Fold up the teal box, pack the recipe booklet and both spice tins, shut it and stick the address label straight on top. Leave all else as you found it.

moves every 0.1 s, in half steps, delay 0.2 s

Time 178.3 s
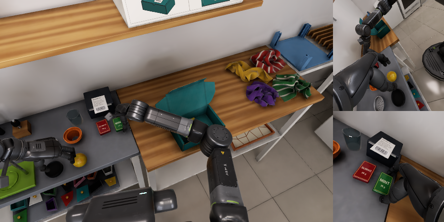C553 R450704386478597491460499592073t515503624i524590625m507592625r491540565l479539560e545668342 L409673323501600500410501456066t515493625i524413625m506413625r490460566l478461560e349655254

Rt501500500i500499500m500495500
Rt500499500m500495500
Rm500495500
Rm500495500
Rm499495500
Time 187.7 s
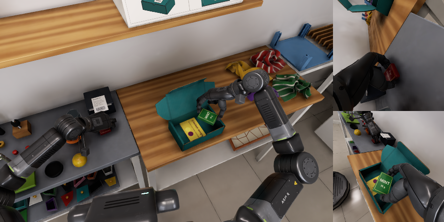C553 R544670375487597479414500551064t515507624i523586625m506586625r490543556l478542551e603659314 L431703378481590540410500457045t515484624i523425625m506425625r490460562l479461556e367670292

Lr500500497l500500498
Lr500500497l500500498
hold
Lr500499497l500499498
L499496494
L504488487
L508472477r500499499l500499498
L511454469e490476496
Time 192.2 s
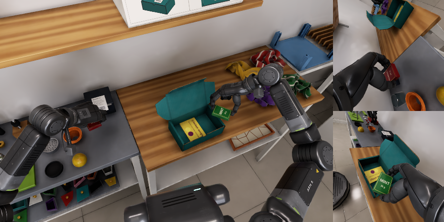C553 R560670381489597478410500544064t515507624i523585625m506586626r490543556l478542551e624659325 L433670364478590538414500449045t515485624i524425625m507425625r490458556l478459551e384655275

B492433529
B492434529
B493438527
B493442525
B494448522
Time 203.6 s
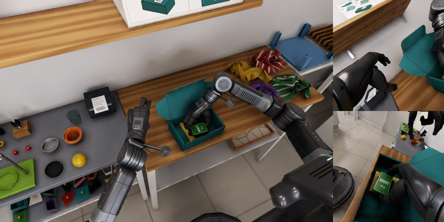C553 R536696376507597477405500470067t515505625i524587625m507587626r490543556l478542551e624671371 L482666371505572569495569428070t515496625i524411626m506411626r490460566l479461559e448677253

Rt500495500i500505500m500506500r500499501l500499501
Rt500493500i500507500m500507500r500499502l500500503
Rt500496500i500505500r500498506l500499504
Rr500499504l501497504
Rt500501500r500499507l501498505
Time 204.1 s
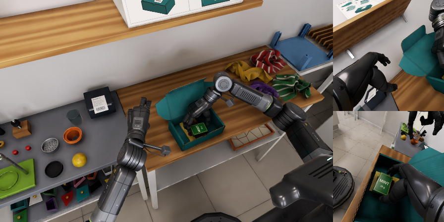C553 R536696376507597478405500470081t515498624i524593625m507594626r490542557l478542553e624671371 L482666371505572569495569428070t515496625i524411626m506411626r490460566l479461559e448677253

hold
hold
R502472496r500500502l500500502 L508498506
R508446493 L511498514
R527424482 L515498520
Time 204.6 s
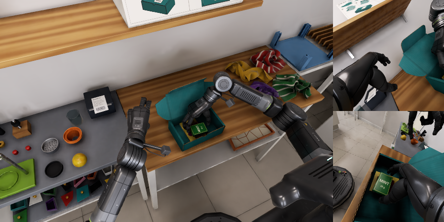C553 R536696376507597477405500470081t515498624i524594625m507595626r490541565l479539558e623671371 L482666371505572569495569428070t515496625i524411626m506411626r490460566l479461559e448677254

R552428474 L513496519
R580446472 L513496519
R595466482t500502500i500498500m500498500 L513496519
R589476509503510508500t500504500i500495500m500496500e592498489 L512498521
R570472538507522519500t500504500m500496500 L509498522
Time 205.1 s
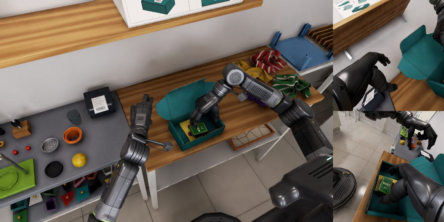C553 R546681371507597478404500470081t515499624i524594625m507595626r490541566l478539560e635666371 L484666376505572569495569428070t515496625i524411626m506411626r490460566l479461559e450679260

R555472555510528525500t500502500i499500500m500500499 L506498520
R544474557510528525500t500508500i499497500m500496499r500500499l501500499 L507498519
R538474556511530523500t500501500i500499500m500498500r500499500l501500500 L503498517
R529474554511530523500t500505500i500496500m500496500r500500499l500500499 L502498514
R523476553510530525500t500498500i500501500m500500501r500500501l500500501 L501496512e502496514
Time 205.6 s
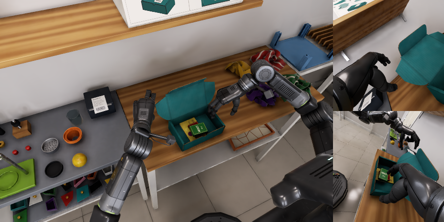C553 R561675382487598485402486488069t515506625i523589625m507590625r490541566l479539559e654667367 L486666381505572569495569428070t515496625i524411626m506411626r490460566l479461559e452680265

R518480551510528525500i500501500 L501496512e503496512
R512482548512530526500m500501500 L500498513e503498512
R508482548512530526500 L502498514e505500513
R504486546511528523500 L500498513e505500513
R501486549511528523500 L501496512e505500513
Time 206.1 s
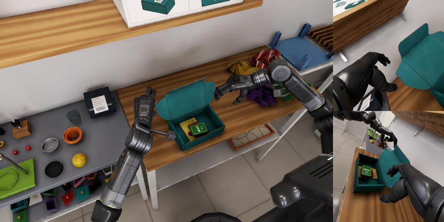C553 R565670396465594500407465511070t515505625i523589625m507589626r490540567l479539560e665669361 L486666385505572569495569428070t515496625i524411626m506411626r490460566l479461559e452679268

R495488547512530526500 L498498513e505500513
R494490546512530526500 L500500513e505500513
R490490544512530526500 L500496513
R487492545512530526500 L499496511
R485498544510530525500 L498498513
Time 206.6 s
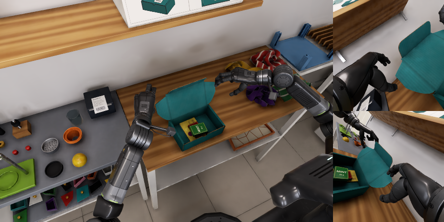C553 R564667409449584519421445528070t515505625i523589625m507590625r490540567l479539560e669672358 L486666389505572569495569428070t515496625i524411626m506411626r490460566l479461559e454679272

R483498545511528523500 L498498513
R471498546508518515500e469516514 L498498513
R460498547 L497498512
R448496544 L497498512
R447498537 L495498511
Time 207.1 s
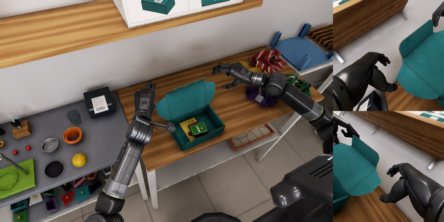C553 R558666421441572536439431538070t515505625i523589625m507590625r490540567l479539560e664676360 L486666392505572569495569428070t515496625i524411626m506411626r490460566l479461559e455678275

R464498520 L499496506
R486496506l500500499
hold
hold
L499498497
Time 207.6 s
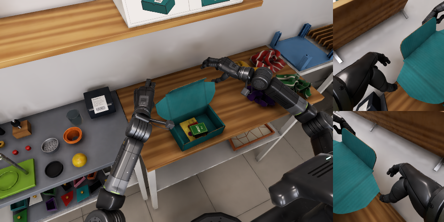C553 R550666428441572536439431538070t515505625i523589625m507590625r490540567l479539560e655677364 L485666395505572569495569428070t515496625i524411626m506411626r490460566l479461559e455678276

hold
hold
R499498497 L497498496
L495498496
hold
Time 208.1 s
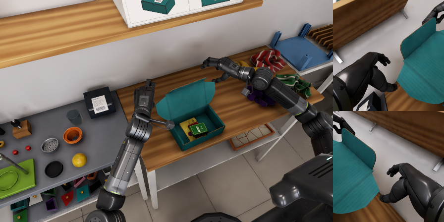C553 R550666428441572537439431538070t515504625i523589625m507590625r490540567l479539559e655677364 L485666395505572569495569428070t515496625i524411626m506411626r490460566l479461559e455678276

hold
L501498498
hold
R497498492500502500500 L506498496500498500500
R492498480500506500500 L518496491500492500500
R491496469500512500500 L527494484500484500500
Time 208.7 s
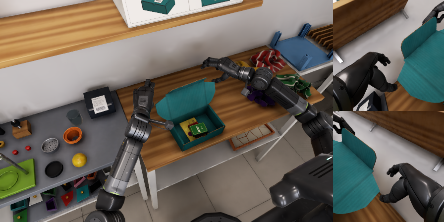C553 R549666427441572537439431538070t515504625i523589625m507590625r490540567l479539559e655677364 L485666394504572569496569428070t515496625i524411626m506411626r490460566l479461559e455678275

R501488465500522500500 L526488477500476500500
R512482466500530500500 L521482470500470500500
R515476465500534500500 L522478468500472500500
R509476458500530500500 L530478470502476501500
R498478453500522500500 L537482478502482501500t503499500
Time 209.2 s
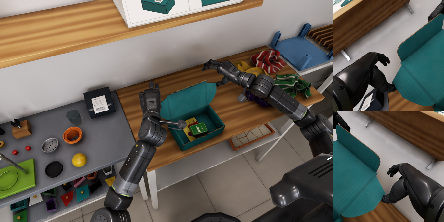C553 R551664421449572547447431549071t513504624i523589625m507590625r490540567l479539559e654682362 L490664389491572569509569428071t513496624i524411626m506411626r490460566l479461559e459683279

R486482451500514500500t505501500 L545486484500490500500
R474486452t510503501 L552488494t511497501
R463488451499498502500t515505502 L557490501501502498500t516496502
R455492454499492502500t518505502 L556492507501508498500t519495502e519496529
R463492467500492500500t511504501 L543494507501508498500t512496501e512494521
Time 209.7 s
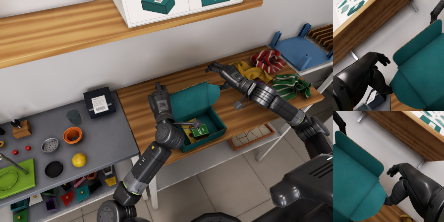C553 R548660411454572552452431554071t511503624i523589625m507590625r490540567l479539559e649685363 L499660386485572568514570430071t511497624i524411626m506411626r490460566l479461559e463684286

R478496481t508502500 L524496505t509497500
hold
R499496497499500502500 Lt504499500
R499496497t503501500 Lt501499500
Rt502501500 Lt500499500
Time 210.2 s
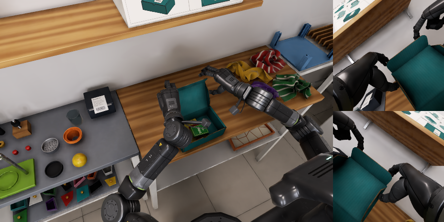C553 R544660407453572551450431552069t519505624i523589625m507590625r490540567l479539559e645685364 L504660387488572569512570429069t521495624i524411626m506411626r490460566l479461559e465683288

R497500496499496497500t501501500 L503498499496504500500t499499500
R493504497494486488500t500501500 L506502501488514503500t498499500
R488504497490478480500t499500500 L509504504480526506500
R487506494490472475500 L511506505475530506500t499500500
R487506494488470474500t499499500 L513506506473532505500
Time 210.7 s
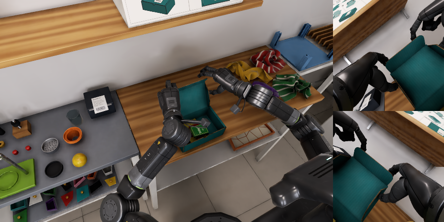C553 R542661406454577544442436550068t518506624i523589625m507590625r490540567l479539559e645681366 L505661388492576564504564424068t517494624i524411626m506411626r490460566l479461559e463680288

R492504494488470474500t500499500 L513504506475532506500
R495500493491472478500t500499500e494458513 L511502505477532507500t501501501
R499498488494472484500 L510500503481530507500t501502501
R504498482501474494500t501499501 L512498494491528505500
R515498469509476509500 L516498476510524503500t501503500
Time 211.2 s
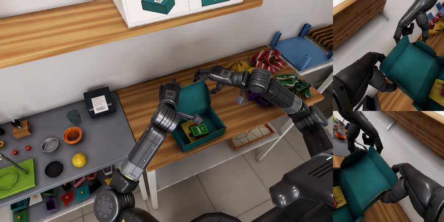C553 R541662404461588527420453537070t515504624i523589625m507590625r490540567l479539559e645671369 L508663389503588547479547414071t515496625i524411626m506411626r490460566l479461559e461671290

R524500454517478519500 L519500456525522499500t501495500i500502500m500502499
R530502443521480526500m500499500r500500499 L524502441534522499500t501486500i499506500m500506499r500500497l500500498
R529506439520478527500t501508500i500495500m500496500r500500498l500500499 L525504434534522499500t501477499i499511500m500510499
R529512441519474525500t501516499i500491500m500492499r500500497l501500497 L523510438533524500500i499511500r500500497l501500497
R529520445518472522500t501522499i500489501m499490499r500500497 L521518442529526500500t501489499i500511500m500507500r500500497l501499497
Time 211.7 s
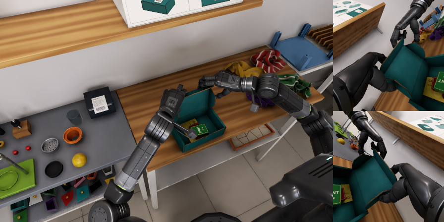C553 R545662394444578530422439515071t515503625i523590625m507588625r490540566l479539559e657678363 L513662379512578561463561430061t514490625i523412625m506416625r490460564l479461558e457678279

R524528450517474515500t501513499i500493500m500495499r500500497l501501497 L522530446523526502500t501498500i500510500m500504500r500500497e480520431
R520538454514478507500t501505500i500491500m500495500r500500497 L523538451515524505500t500501500r500500497l500500498e482508440
R514548458512480494500t501500500m500498501r500500497l500500498 L524550460504522511500i500507500m500500501r500499497l500500498e487500458
R508562464509480486500i500494500r500500497l500500498 L522562468497520516500t501501500i500506500r500499498l500499498e491496473
R505566471512476484500t501499500i500497500m500500501r500501498 L518568477497526521500t502501500i500503500r500498499l500499500e488488479
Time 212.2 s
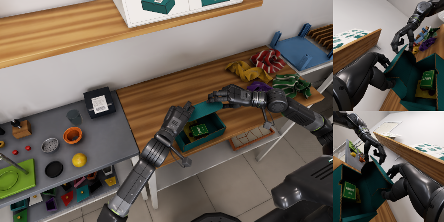C553 R551668382431567527429430490051t515516625i524583625m506580624r490540561l479540555e670682354 L520668367523567570448570450050t514485625i523418626m506422625r490460560l479460554e453683264

R504558478512474488500t501499500i500501500m500501500l500501499 L514560480500528518500t502501500m500499500r500499501l500500502e490486484
R502532486510480494500t500502500i500497500m500498500r499501501l500500501 L506534487501518512500r500500503
Rt500502500i500497500l500500502 L503512495t500503500i500497500m500495500l500501502
Ri500497500r500500503 Lt500498500i500502500m500501500r500501503l501501502
Rt500502500m500499500l500499502
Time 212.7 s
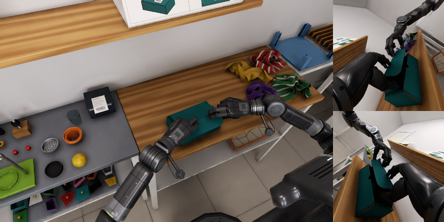C553 R552679377432570521427437473051t515513625i524580625m506579625r490541560l479540554e671685352 L522679363526570566434563460053t515488625i524420626m506420625r490459561l478460555e451681261

Ri500499500r500499502l501499502 Lr500500502l501500502
R504496500t500502500l500500502
R515484505496502498500t500498500i500503500m500504500r500500502l500500502 Lr500500501
R522472510493506497500t500493500i500509500m500510500r500500502l500500502 Lt500498500l500500501
R516468508483514494500t500489500i500512500m500513500r500500502 Lr500500501
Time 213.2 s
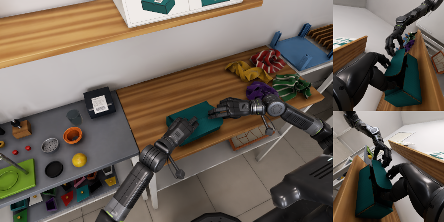C553 R553678377432571521426437474051t515513625i524579625m506579625r490540563l478540558e671685352 L522679363526570566434563459053t515488625i524420626m506422626r490459564l479461558e451681261

R505472503475520492500t500501500i500499500m500499500r500500502
R500476500469522490500m500495500l500500501
R498478499468522489500
R498480499468524489500
R499484497469524492500
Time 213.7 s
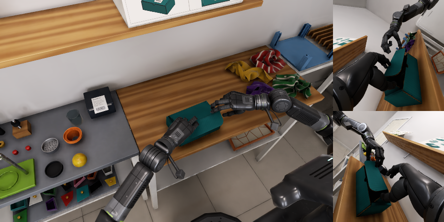C553 R555672379441579515420440498056t515511625i524582626m506582625r490540566l478539559e672677354 L522679363526570566434563459053t515488625i524420626m506422626r490459565l479461559e451681261

R499486497469524492500
R497488496468522489500t500502500i500497500m500496500
R497490496468522489500t500503500
R492494494469524490500e481484517
R477500487469524490500t500503499i500497499m500498499l501500500
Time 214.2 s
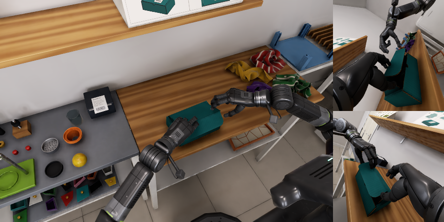C553 R555670378450586503418451529051t515513625i524580626m506579626r490540566l478539560e669674358 L522679363526570566434563459053t515488625i524420626m506422626r490459565l479461559e451681261

R461504479469524490500t500499500i500499500m501500500
R455510478468522489500t500501500
R459512483468520487500m500501500
R471512500472512480500t500501500
R482508509478504476500 L498496499
